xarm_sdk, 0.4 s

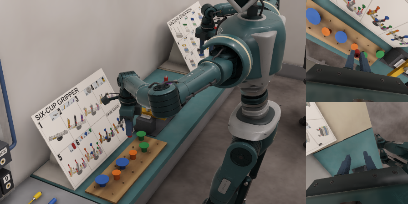R 326 -359 172, 0 -1 -100, -98 17 0, 39. L 345 356 131, -1 1 -100, 33 -94 -2, 16. Base. Camera -351 1486 1027, 40 -76 -50, -88 -47 0
right.set_servo_cartesian([325.7, -358.8, 172.3, 179.8, -0.4, -100.0])
right.set_gripper_position(299)
left.set_servo_cartesian([345.2, 356.4, 131.1, -179.1, 0.0, 19.4])
left.set_gripper_position(126)
base.move(0.0, 0.0, 0.0)

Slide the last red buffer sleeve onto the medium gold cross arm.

right.set_servo_cartesian([325.6, -358.8, 171.9, 179.8, -0.3, -100.0])
left.set_servo_cartesian([328.7, 235.7, 156.7, -179.3, -0.1, 24.9])
left.set_gripper_position(0)
